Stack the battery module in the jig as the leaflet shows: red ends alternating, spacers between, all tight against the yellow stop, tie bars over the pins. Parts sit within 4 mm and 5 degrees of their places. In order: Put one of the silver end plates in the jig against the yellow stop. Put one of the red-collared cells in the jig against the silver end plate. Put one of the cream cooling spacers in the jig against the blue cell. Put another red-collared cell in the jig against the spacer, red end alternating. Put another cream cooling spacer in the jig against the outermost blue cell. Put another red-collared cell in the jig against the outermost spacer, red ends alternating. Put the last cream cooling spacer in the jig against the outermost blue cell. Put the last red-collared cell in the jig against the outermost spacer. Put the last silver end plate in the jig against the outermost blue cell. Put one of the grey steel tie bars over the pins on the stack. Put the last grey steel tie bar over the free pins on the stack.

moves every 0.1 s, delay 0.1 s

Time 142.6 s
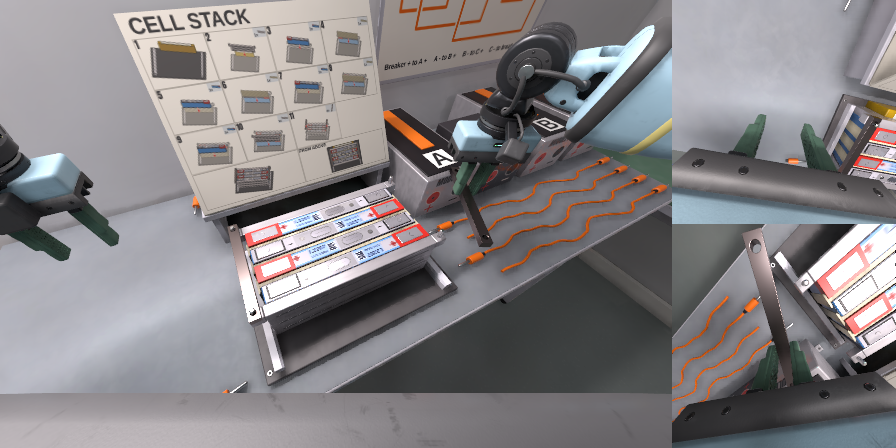C550 R560581337500600500400500500018e617533282 L411573300500600500591500542050e359536246 E500550

R453494517500476500500
R457499516500478500500
R472513510500482500500
R488517504500488500500
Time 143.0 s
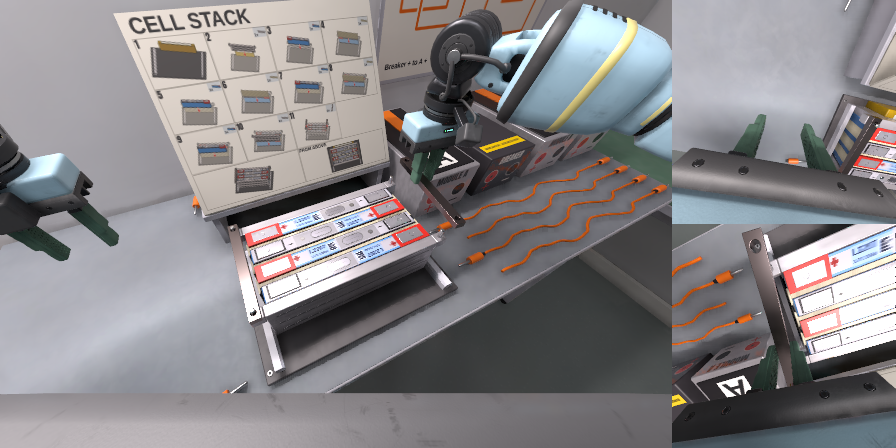C550 R541580344500600500406500465018e601531293 L411573300500600500591500542050e359536246 E500550

R498513500500494500500
hold
hold
R500499500
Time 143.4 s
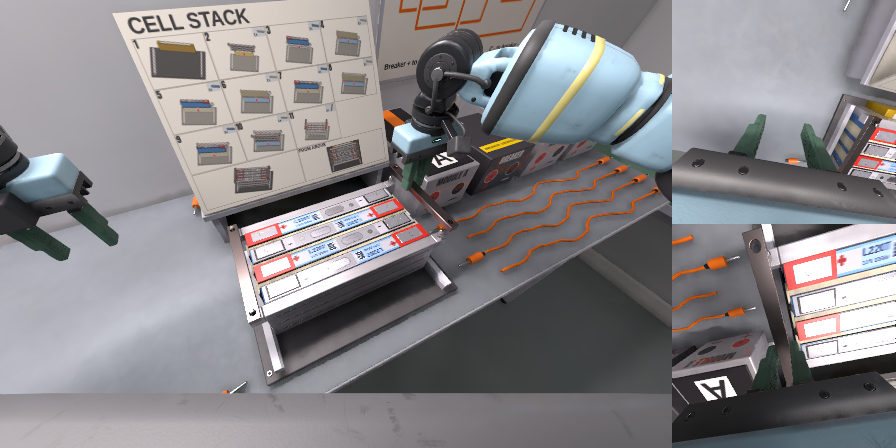C550 R539584344500600500409500458018e598533294 L411573300500600500591500542050e359536246 E500550

hold
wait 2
R499500499
R497501499499500500500
R496502499
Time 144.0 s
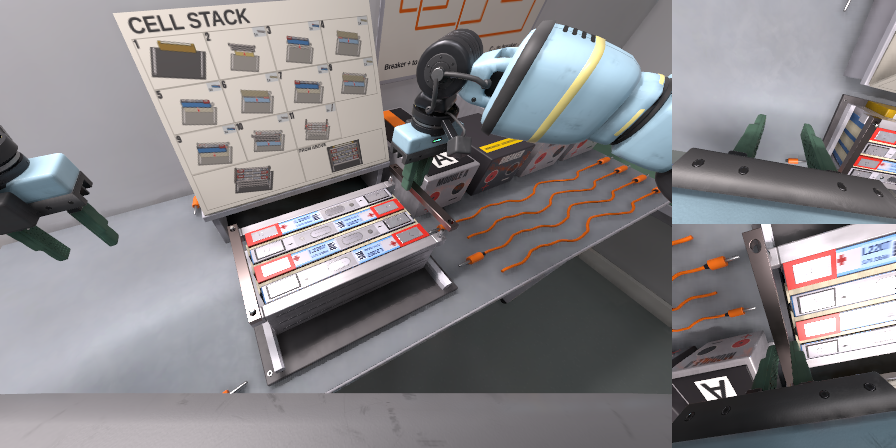C550 R539584344500600500409500458018e598533294 L411573300500600500591500542050e359536246 E500550

R497501499
hold
R500500500
R500502500
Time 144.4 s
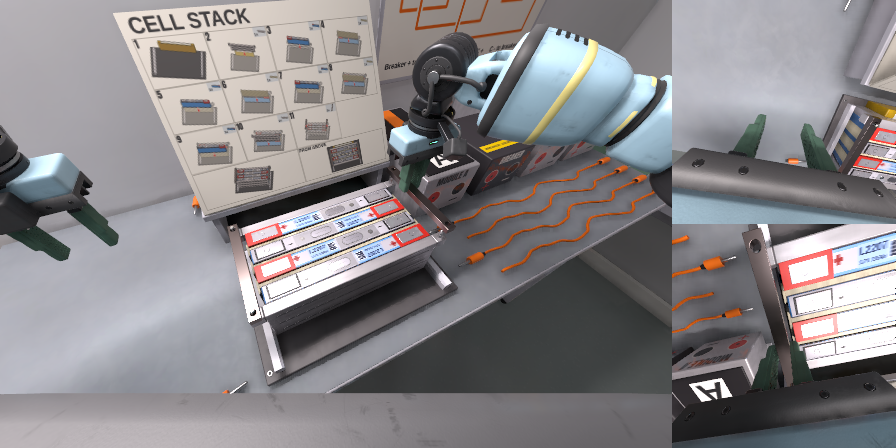C550 R538585344500600499409500458018e597534295 L411573300500600500591500542050e359536246 E500550

R500503500
R500504499
R500504499
R500505500
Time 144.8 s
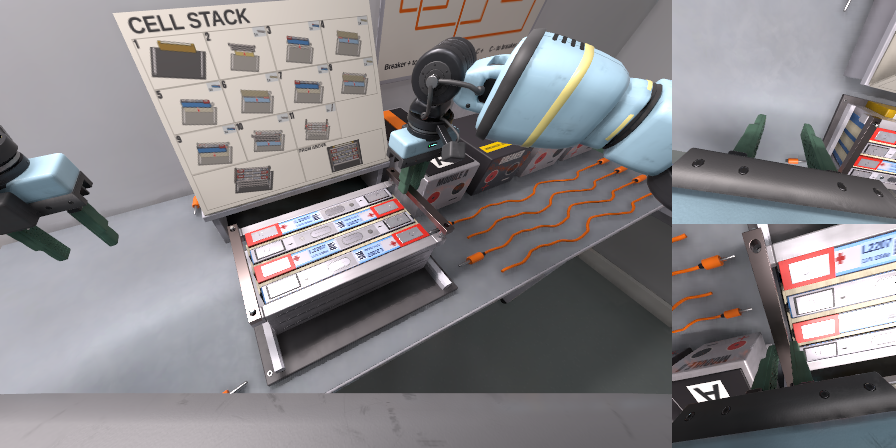C550 R538587344500600499409500458018e597535295 L411573300500600500591500542050e359536246 E500550

R500506500
R500506500
R500504500
R500504500
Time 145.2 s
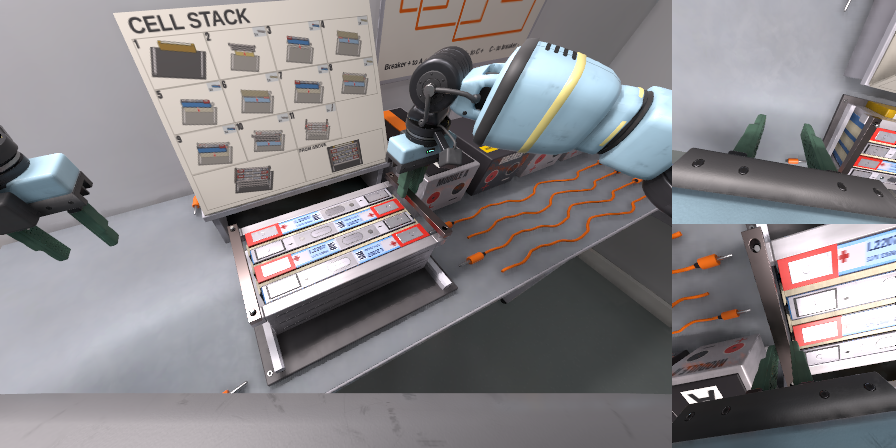C550 R538589344500600499409500458018e597536295 L411573300500600500591500542050e359536246 E500550

R500505500
R500505500
R500504500
hold
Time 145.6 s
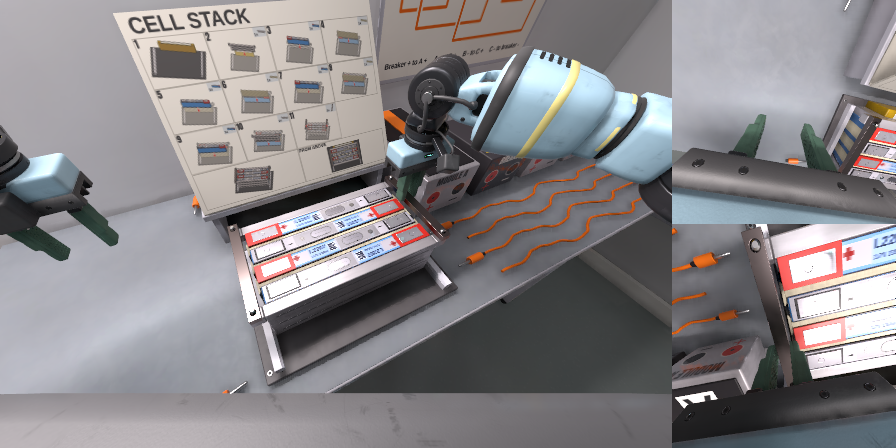C550 R538592344500600499409500458018e597537295 L411573300500600500591500542050e359536246 E500550

hold
R500501500500500500514
R500499500500500500507
R500493500
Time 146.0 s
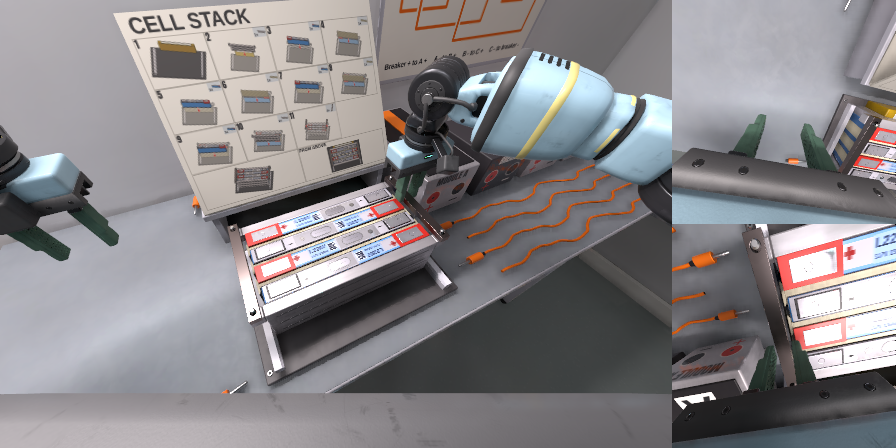C550 R538592344500600500409500458029e597537295 L411573300500600500591500542050e359536246 E500550

R499485499
R500476500
R503470501500500500535
R515466504
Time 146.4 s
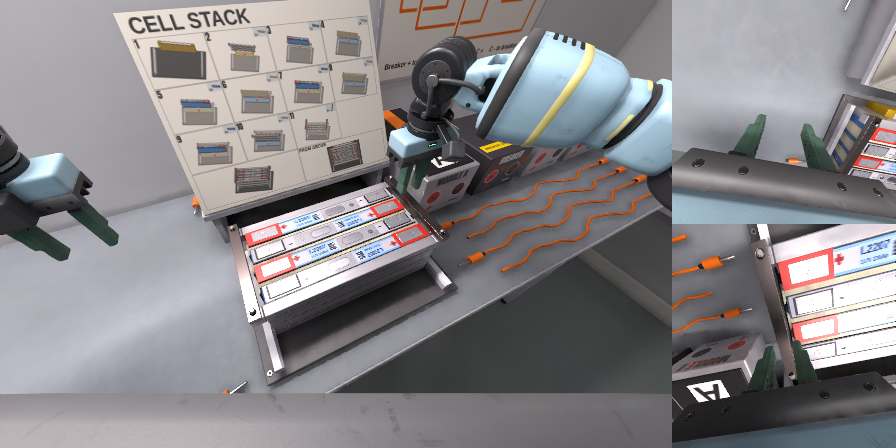C550 R538586344500600500409500458025e597534295 L411573300500600500591500542050e359536246 E500550

R529466507
R539470510
R543475511
R542481511
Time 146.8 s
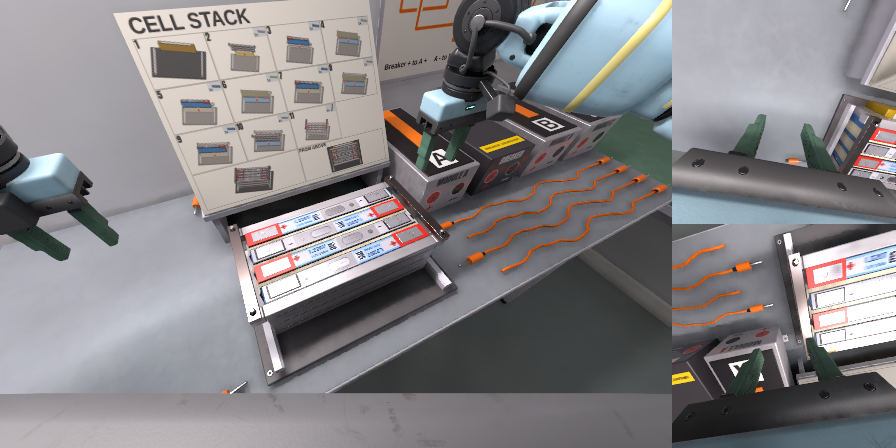C550 R551571348500600500409500458060e601529292 L411573300500600500591500542050e359536246 E500550

R536486509
R528490507e508493494
R521493505
R511496503
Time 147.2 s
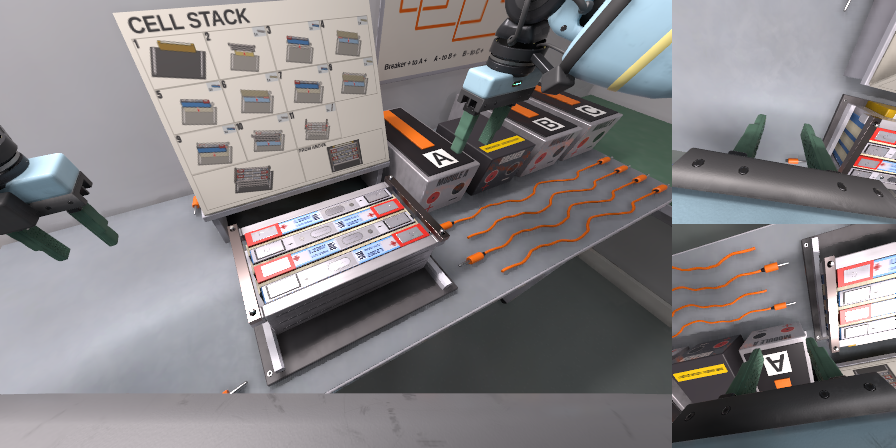C550 R565565351500600500409499458060e606526288 L411573300500600500591500542050e359536246 E500550

hold
hold
R500500500
hold
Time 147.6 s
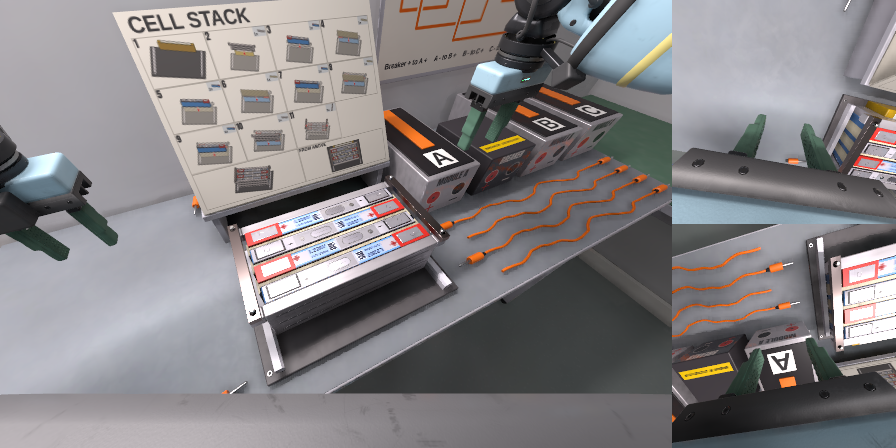C550 R567564352500600500409500458060e607525288 L411573300500600500591500542050e359536246 E500550

hold
hold
hold
hold
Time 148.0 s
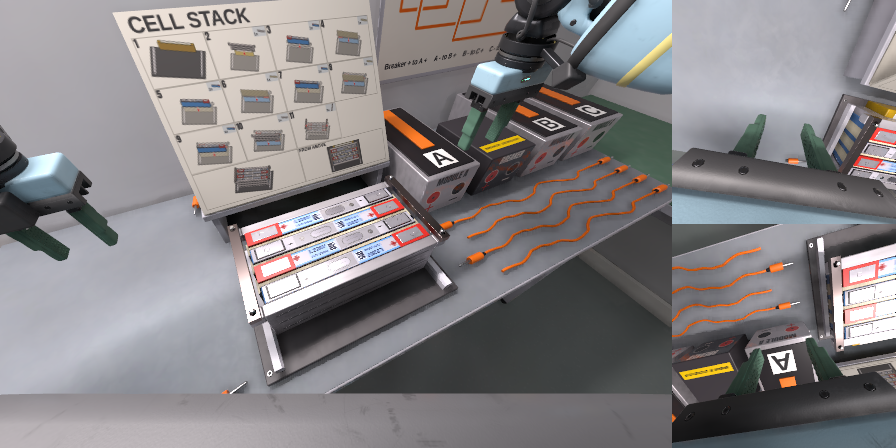C550 R567564352500600500409500458060e607525288 L411573300500600500591500542050e359536246 E500550

hold
hold
hold
hold
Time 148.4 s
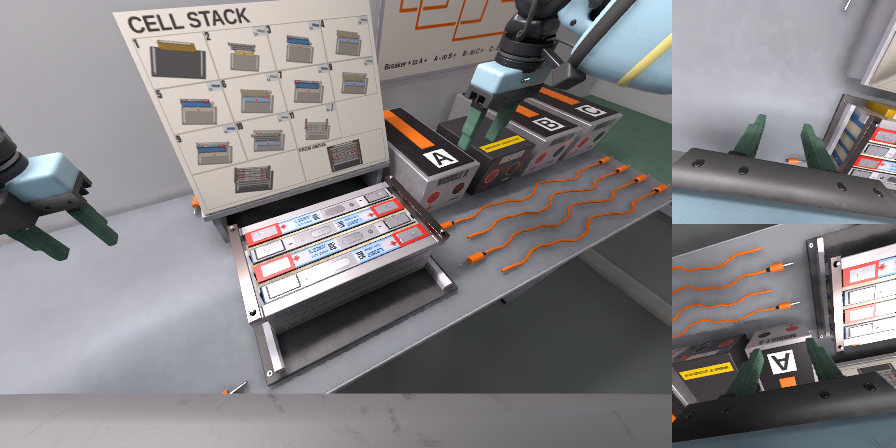C550 R567564352500600500409500458060e607525288 L411573300500600500591500542050e359536246 E500550

done
